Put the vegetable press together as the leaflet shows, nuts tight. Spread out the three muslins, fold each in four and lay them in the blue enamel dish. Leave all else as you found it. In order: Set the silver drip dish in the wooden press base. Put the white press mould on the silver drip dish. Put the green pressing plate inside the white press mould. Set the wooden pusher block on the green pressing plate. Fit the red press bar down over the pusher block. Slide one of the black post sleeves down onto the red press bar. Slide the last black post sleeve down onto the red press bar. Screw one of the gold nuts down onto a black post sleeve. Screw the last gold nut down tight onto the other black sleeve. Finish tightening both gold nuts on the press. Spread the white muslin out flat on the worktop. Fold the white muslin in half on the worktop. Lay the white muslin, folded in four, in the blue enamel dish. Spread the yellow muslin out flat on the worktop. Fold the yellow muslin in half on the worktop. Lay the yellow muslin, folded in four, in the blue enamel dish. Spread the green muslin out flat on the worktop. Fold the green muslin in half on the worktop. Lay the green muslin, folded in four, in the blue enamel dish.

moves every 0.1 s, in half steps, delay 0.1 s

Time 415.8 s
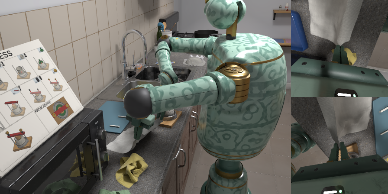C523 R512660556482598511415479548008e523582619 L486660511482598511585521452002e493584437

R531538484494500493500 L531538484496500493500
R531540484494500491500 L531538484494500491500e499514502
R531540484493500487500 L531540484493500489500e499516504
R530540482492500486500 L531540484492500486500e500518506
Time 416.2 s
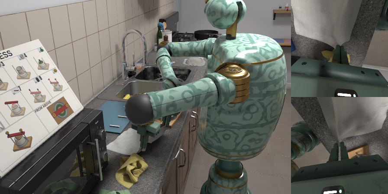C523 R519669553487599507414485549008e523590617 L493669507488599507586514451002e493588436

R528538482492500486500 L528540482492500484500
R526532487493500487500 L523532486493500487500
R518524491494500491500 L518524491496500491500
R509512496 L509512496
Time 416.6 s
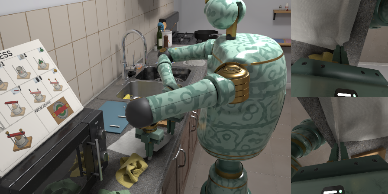C523 R525677549498600502413497549008e524598617 L499677504498600501587502451002e493592437

hold
hold
hold
hold
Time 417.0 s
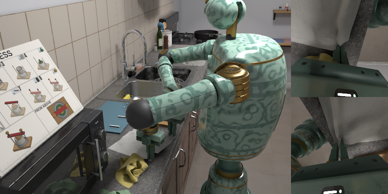C523 R526679549499600500413499549008e525599617 L500678503500600501587500451002e493593438

R502500499
L502500499
hold
R500502500 L502502499
hold
R500502500 L500502500
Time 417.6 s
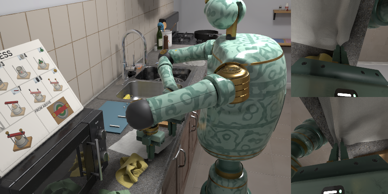C523 R526679549499600500413499549008e525600617 L500679503500600501587500451002e494593438

R502502499500500500510 L500500500500500500510
R504502499 L504500499500500500507
R505502497500500500504 L506500498498500501505
R505502497 L505500497
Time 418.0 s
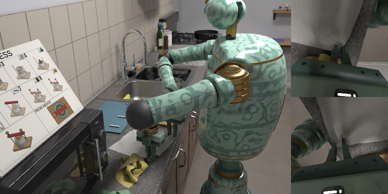C523 R526679549499600500413499549018e525600617 L500679503500600501587500451012e494593438

R506500498500500500507 L505498497500500500512
R506500498 L505498497
R507502496500500500508 L505500497500500500518
R507502496 L505500497
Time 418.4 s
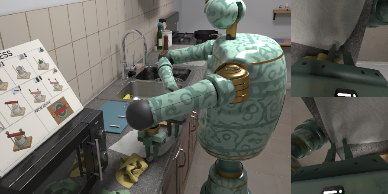C523 R527680548499600500413499549032e524601616 L502679502500600500587500451031e494593437

R506502498500500500508 L505500497500500500508
R506502498 L506500498
L506500498
L504500499
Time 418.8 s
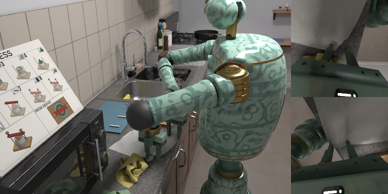C523 R528680547499600500413499549041e524601616 L502679502500600500587500451040e494594437

hold
hold
hold
R500486500 L498486501
R498470501499500498497 L496468501
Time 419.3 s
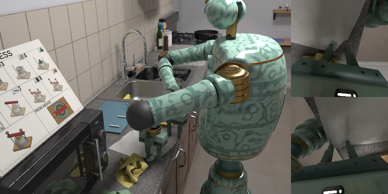C523 R529680547499600500413499549041e524601616 L503679502500600500587500451040e494594437

R493452506 L486452504
R487442512 L476444510500502500497
R475444517500502500500 L465446517
R462452522 L457454524
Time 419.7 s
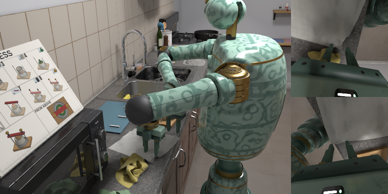C523 R526670549500600500413500549038e524591619 L499669503500600501587500450037e493585437

R454460529500502500500 L449464528499502498500
R450466532500502500500 L446470531500504500500
R449474534500504500500 L445476533500504500500
R449480536500504500500 L445480533
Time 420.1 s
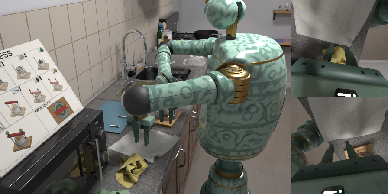C523 R518662554500600500414500551038e526586624 L489662508501600500586500449037e492582440

R448484538500504500500 L443484536500502500500
R450488538 L446490537501504502500
R459494531502502499500 L456494530
R471498522500502500500 L469496523501502502500
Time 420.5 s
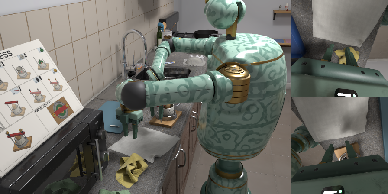C523 R507659562501600500415501553038e530583628 L477659516501600500585499447037e490582448

R485498512501502502500 L484498510
L495498503
hold
L500500500500500500500
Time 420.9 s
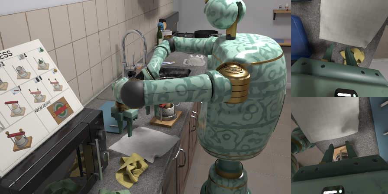C523 R503659565500600500416500554038e530583630 L473659519500600500584500446037e489582452

hold
hold
R490500503 L490498503
R477502508501498498500 L477500508
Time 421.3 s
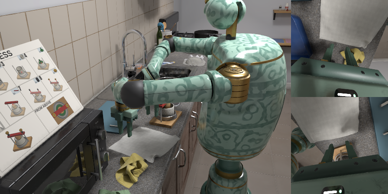C523 R503659565500600500416500554038e530583629 L473659519500600500584500446037e489582452

R463506516503496497500 L464508513
R454512520505494497500 L455514518498502501500
R456522520507494496500 L454522520
R459530519507494496500 L458530519501502502500
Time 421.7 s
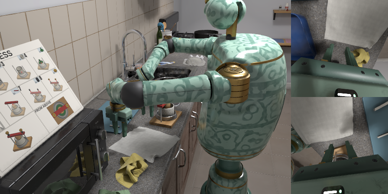C523 R494661569503600503414501551038e528585626 L464661522501600499584499445037e489586459

R471540516506494498500 L469540516
R480548511504494499500 L477548514
R490554509502496501500 L488552509
R495554505502496501500 L495554503
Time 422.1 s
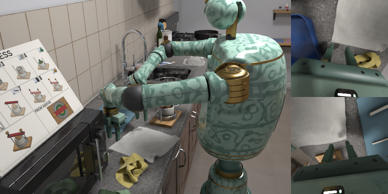C523 R489669571505600507412501548038e527590624 L458669525501600500583499445037e489592464

R499544502 L498544501
R502530499 L500532500
R502516499 L500516500
hold
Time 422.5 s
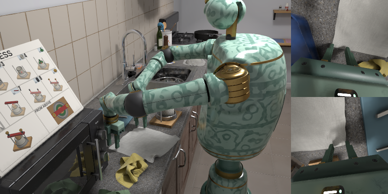C523 R488679572504600508411500546038e526597622 L457679526500600500583500445037e491599467

hold
hold
R501500498 L502500499
R505502497 L504502501
R509504496 L508504500
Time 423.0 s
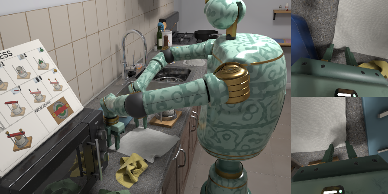C523 R488679572504600508411500546038e526597622 L457679526500600500583500445037e491598467

R509504496 L506504498
R506504498 L502504499
R502506499 L500504500
R500506500 L502504499
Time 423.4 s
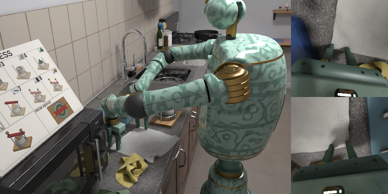C523 R489680571504600508411500546038e527597622 L458680526500600500584500445037e491599467

R500506500500500500497 L502506499
L500506500
L500506500
L500506500500500500497
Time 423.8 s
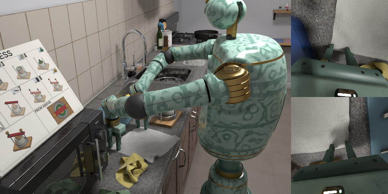C523 R489680571504600508411500546035e527597621 L458681526500600500583500445037e491600467

L500506500500500500509
R502506501499500498494 L500506500500500500490
hold
hold
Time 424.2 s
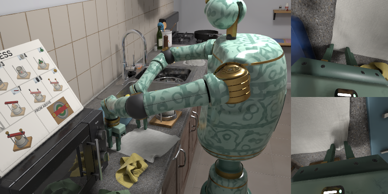C523 R489680571504600507411500546029e527597622 L458681526500600500583500445037e491600467

R502504499 L500504500
L500504500500500500504
R502506499
R502506501500500500503 L500506500
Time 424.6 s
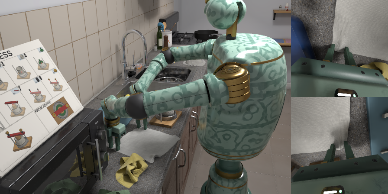C523 R489680571504600507411500546029e527597622 L458681526500600500583500445031e491600467

hold
R500504500499500498495 L502506499500500500492
hold
R502506499 L499504498
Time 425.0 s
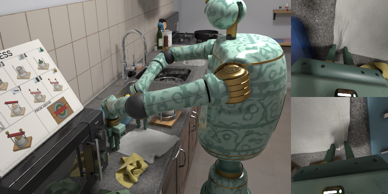C523 R489680571504600507411500546024e527597622 L458681526500600500583500445023e491600467

L500504500498500501503
R502506501502500499495 L500506500499500502496
hold
L501504498500500500500
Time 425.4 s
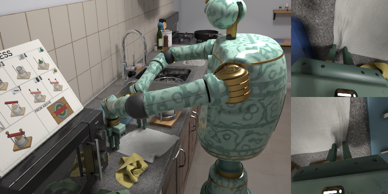C523 R489680571504600508411500546019e527597622 L458681526499600500583500445019e491600468

R502504499499500498500
R502504501499500498494 L500506500500500500494
hold
R500506500500500500496 L499504498500500500496
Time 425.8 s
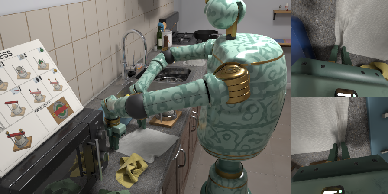C523 R489680571504600508411500546013e527597622 L458681526500600500583500445013e491600467

R500506500
R502506499500500500497 L500506500500500500497
hold
hold
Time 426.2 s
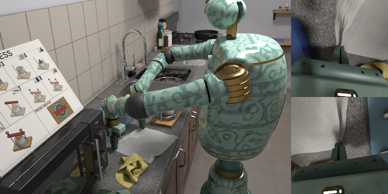C523 R489680571503600508411500546003e527597622 L458681526500600500583500444002e491600467

hold
hold
hold
L500504500
hold
hold
L500506500
R500504500
hold
R501506502
hold
L500504500
hold
L500506500
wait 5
L500504500
hold
L500506500
hold
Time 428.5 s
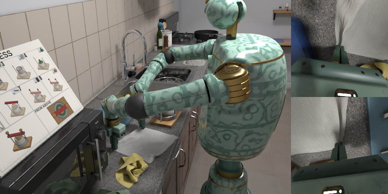C523 R489680571503600507411500546003e527598622 L458681526500600500583500444002e491600467

hold
hold
hold
hold
L500504500
hold
L500506500
hold
hold
hold
hold
hold
L500504500
hold
L500506500
hold
hold
hold
hold
hold
L500504500
hold
L500506500
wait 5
L500504500
hold
L500506500
hold
hold
R502496499 L500496500
R502484499501502498500 L501484498
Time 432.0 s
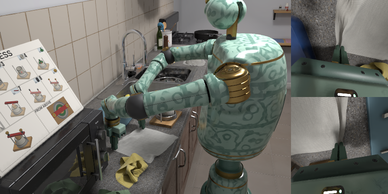C523 R489680571503600507411500546003e527598622 L458681526500600500583500444002e491600467

R500468500 L501468498500498500500
R503456497 L505456497
R507452496 L507450496
R507454496502502501500 L511452495502500501500
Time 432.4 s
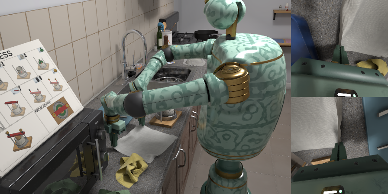C523 R490673571504600508412500547003e526592623 L459674526500600500584500445002e490595464

R513456493503504503500 L514456490503500503500
R522460488503504505500 L520460489503500505500
R529466484503504505500 L525464485503500505500
R532474481503502505500 L531470484503500505500
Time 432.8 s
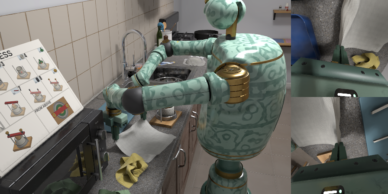C523 R492665570502600510413497548003e526587624 L461666524497600502583503445002e489590459

R534482479502502508500 L536480480503500505500
R538488478503502510500 L538486480506500507500
R540492477504502509500 L540492479506500509500
R540494477504502509500 L540494477506500509500
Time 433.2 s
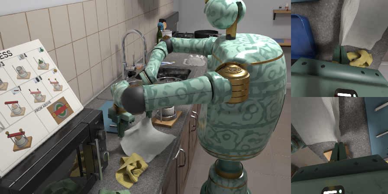C523 R499661566496599512414491550003e526583624 L469661520492600505583509445002e490586450

R540496477504502509500 L540496477506500509500e508490461
R538498478504502507500 L540498477504500507500
R538506480502504506500 L540506479503500505500
R538512478500504506500 L538512478503500503500
